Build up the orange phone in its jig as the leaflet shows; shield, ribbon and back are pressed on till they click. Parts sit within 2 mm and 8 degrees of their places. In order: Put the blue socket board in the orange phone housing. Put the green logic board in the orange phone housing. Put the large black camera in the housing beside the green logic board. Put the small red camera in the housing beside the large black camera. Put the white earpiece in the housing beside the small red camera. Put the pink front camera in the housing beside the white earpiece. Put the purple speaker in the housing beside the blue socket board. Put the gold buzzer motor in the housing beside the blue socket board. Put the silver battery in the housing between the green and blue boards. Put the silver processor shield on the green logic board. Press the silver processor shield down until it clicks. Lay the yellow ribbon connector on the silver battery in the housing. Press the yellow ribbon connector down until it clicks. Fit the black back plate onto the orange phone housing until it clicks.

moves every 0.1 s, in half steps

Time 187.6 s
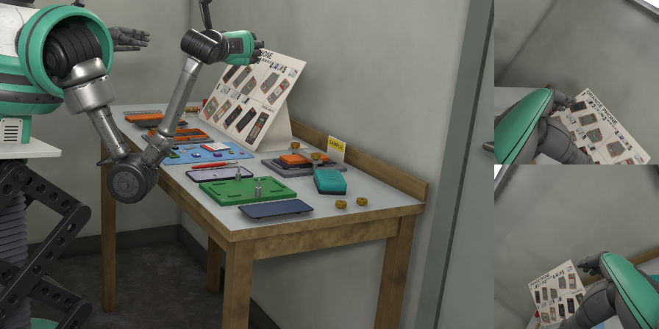C518 R492551625477519595596490525096t515488623i521606624m504606625r487607622l472604602e445623578 L423566728599511496496507400096t515512623i521394624m504394625r487393622l472396602e319626683

hold
B500500497
B500500490
B500500478
B500500467
B500500456
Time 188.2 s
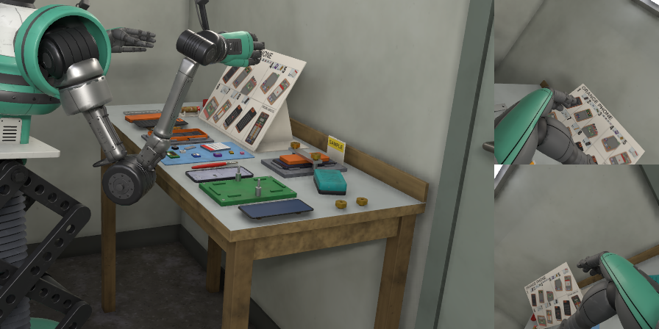C518 R492551619482519596597490520096t515488623i521606624m504606625r487607622l472604602e443623574 L429566725599511491490507401096t515512623i521394624m504394625r487393622l472396602e323626685

B500500446
B500500437
B500500430
B500500424
B500500419
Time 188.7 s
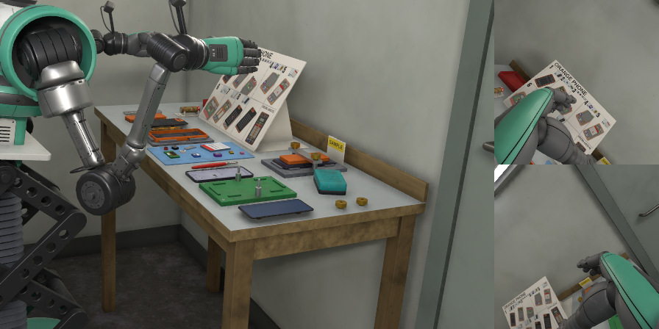C518 R491551590503519598600490499096t515488623i521606624m504606625r487607622l472604602e432623557 L452566707595511470469507405096t515512623i521394624m504394625r487393622l472396602e341626692

B500500415
B500500414
B500500414
B500500416
B500500418
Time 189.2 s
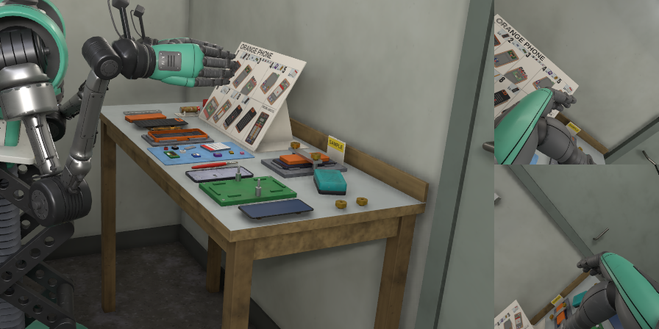C518 R479551553532519593595490469096t515488623i521606624m504606625r487607622l472604602e414623538 L476566676582511443442507419096t515512623i521394624m504394625r487393622l472396602e365626695

B500500423
B500500429
B500500437
B500500445
B500500455
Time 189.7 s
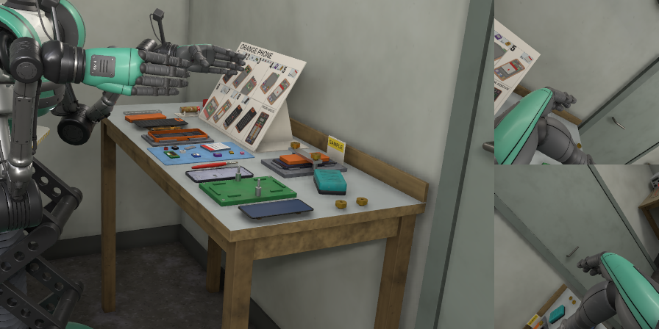C518 R463551528552519583586490449096t515488623i521606624m504606625r487607622l472604602e395623528 L488566650567511427426507433096t515512623i521394624m504394625r487393622l472396602e385626691

B500500465
B500500476
B500500488
hold
hold
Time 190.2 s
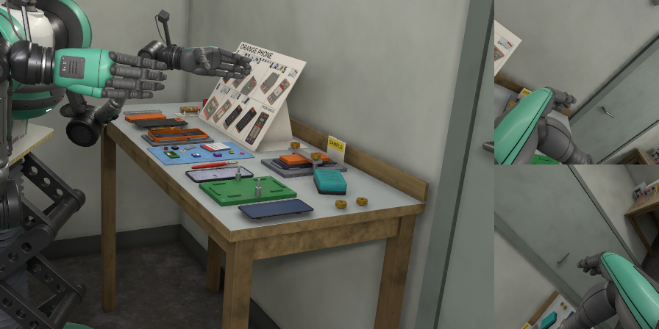C518 R455551519559519578581490442096t515488623i521606624m504606625r487607622l472604602e389623526 L491566638560511421420507440096t515512623i521394624m504394625r487393622l472396602e391626689

B500500500
Li499500500m500510500r500504501
Li497500500m500534493r500524499l501512505
Li495500500m501555471r501557481l504543504
Li495500500m502548457r502559455l507562480
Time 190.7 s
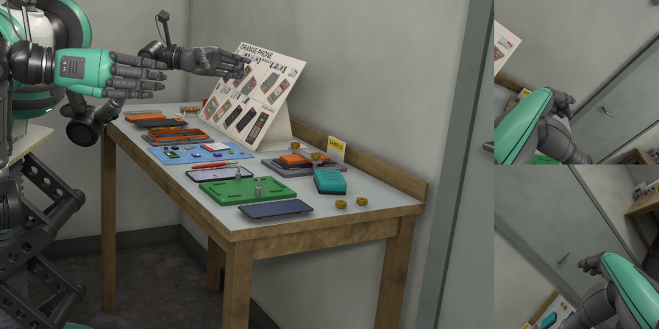C518 R455551519559519578581490442096t515488623i521606624m504606625r487607622l472604602e389623526 L491566638560511421420507440084t515512623i518395624m504431616r487424619l473413608e391626689

Lm502526462r503537450l505549456
Lm501507480r501511468l503521457
Lm500502493r501501489l500501476
Lm500500495r500500497l500499493
Lr500500498l500499497
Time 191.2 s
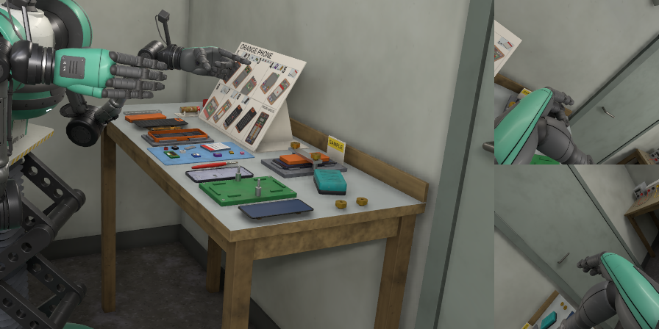C518 R455551519559519578581490442096t515488623i521606624m504606625r487607622l472604602e389623526 L491566638560511421420507440072t515512623i515395624m506457577r490461570l478461561e391626689

Lr500499496
Lr500500498
Lr500500498
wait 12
L500502494503502501500
L500504485509506501500e509498501
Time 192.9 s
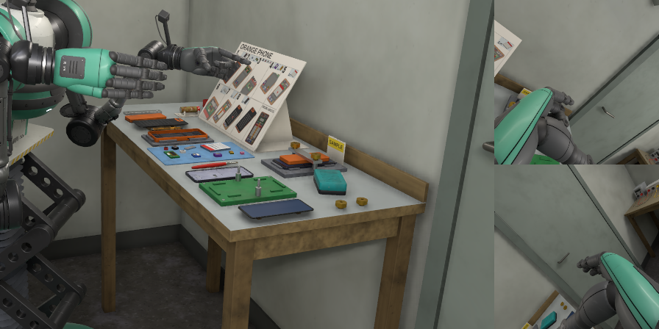C518 R455551519559519578581490442096t515488623i521606624m504606625r487607622l472604602e389623526 L491566638560512421420507441072t515512623i515395624m506456575r490460566l478461559e391626690

L502506473515510500500e516496502
L501510461520516501500e523494504
L499516451526520500500e528490506
L498522442534524499500e535488507
L493524436542530498500e542484509
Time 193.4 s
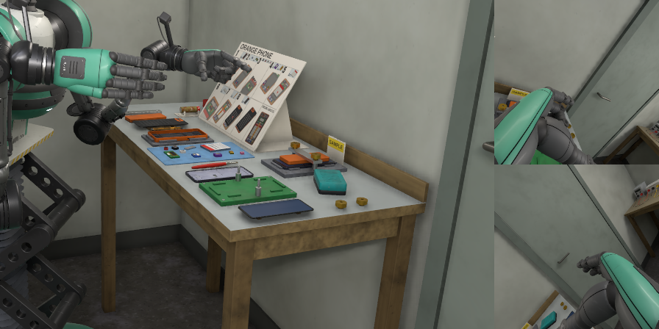C518 R455551519559519578581490442096t515488623i521606624m504606625r487607622l472604602e388623526 L491570627548528417413518455072t515512623i515395624m506456575r490460566l478461559e397624690

L488530429546536496500e547480509
L485534426552540494500e550476512
L480542426557546492500e555470512
L475546433565550489500e557466513
L469554439567556485500e558460515
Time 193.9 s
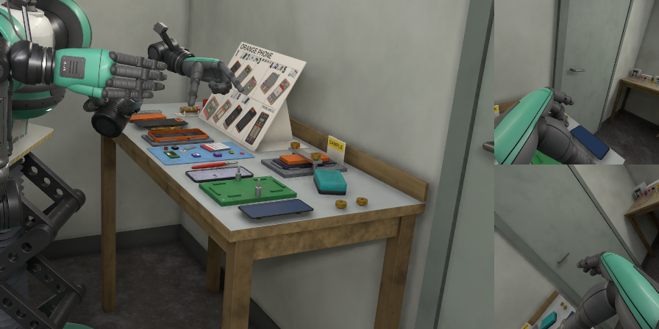C518 R455551519559519578581490442096t515488623i521606624m504606625r487607622l472604602e388623526 L486579611525559424406533495072t515512623i515395624m506456575r490460566l478461559e410618693

L467558451571560484500e560456514
L468562463572566481500e560450514
L465562478572570481500e558444515
L465564493572576479500e555438519
L464562506570582480500e554432521
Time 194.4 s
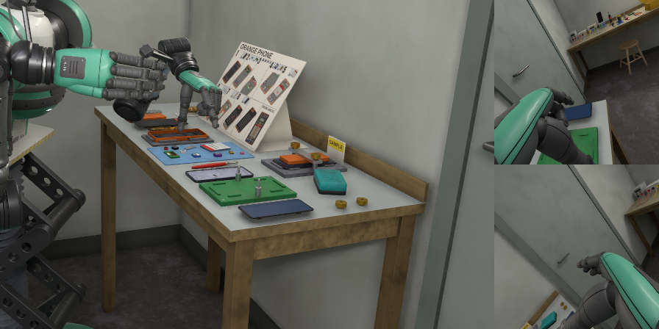C518 R455551519559519578581490442096t515488623i521606624m504606625r487607622l472604602e388623526 L476598603506595471433525569072t515512623i515395624m506456575r490460566l478461559e424605697

L463562521567586484500e550426523
L465558536565590489500e547418524
L470554553558590494500e538412525
L476546568552588500500e530410527
L484538582545584505500e522412528
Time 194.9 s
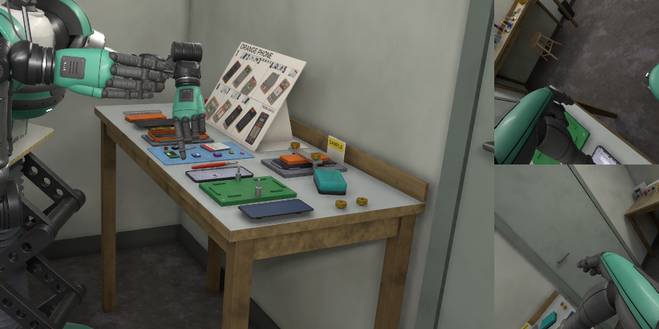C518 R455551519559519578581490442096t515488623i521606624m504606625r487607622l472604602e388623526 L469612615512598518502481598072t515512623i515395624m506456575r490460566l478461559e435585703

L492526592538578513500e515412526
L496514597528572516500e507416527
L501500597519564520500e500418526
L500492595510556524500e492426527
L502484590504548524500e488432524
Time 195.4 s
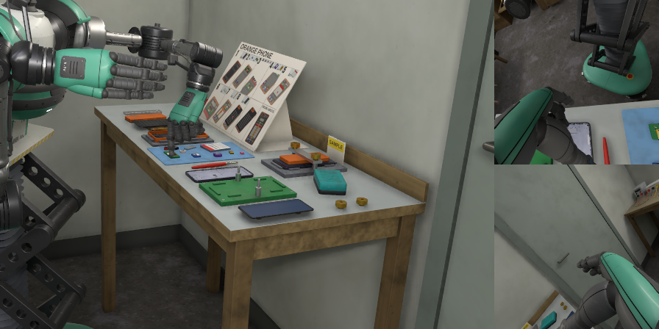C518 R455551519559519578581490442096t515488623i521606624m504606625r487607622l472604602e389623526 L468615638515594532559466573072t515512623i515395624m506456575r490460566l478461559e436564710

L501480582496542523500e484438524
L502476573489536522500e481446523
L501472566485530521500e482452518
L500472558482524518500e481458516
L499472550480520515500e477460518
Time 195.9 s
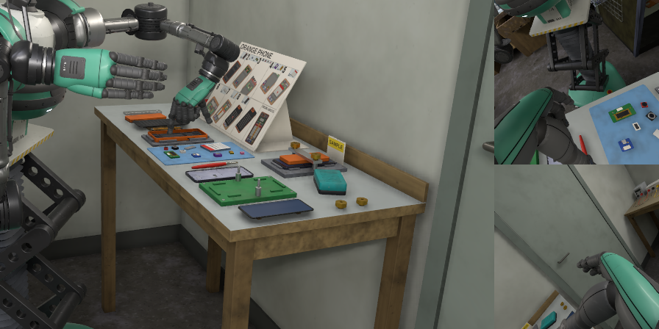C518 R455551519559519578581490442096t515488623i521606624m504606625r487607622l472604602e389623526 L468609656506598519583485553072t515512623i515395624m506456575r490460566l478461559e431551716

L500474541480516510500e480468515
L498478533481512508500e485474511
L500480526483510507500e485482511
L499486518487508505500e492488506
L501488513491506504500e492492506
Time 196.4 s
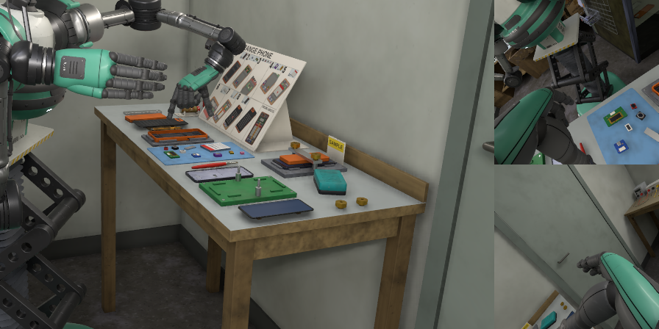C518 R455551519559519578581490442096t515488623i521606624m504606625r487607622l472604602e389623526 L467604663501600503589498545072t515512623i515395624m506456575r490460566l478461559e427545719

L501492508494502502500e496494502
hold
hold
hold
hold
hold
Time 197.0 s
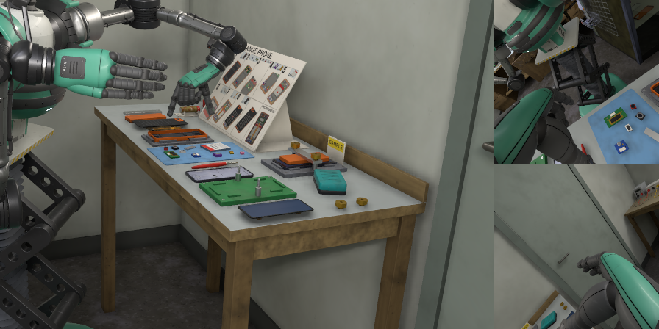C518 R455551519559519578581490442096t515488623i521606624m504606625r487607622l472604602e388623526 L467603664500600500590500544072t515512623i515395624m506456575r490460566l478461559e426544719

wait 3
L500506500t500495502i500511502
L503512501t500490501i500516500
L503516503t500489501i500516496
L504514505t500489500i500512489
L506514504t500490495i501511484
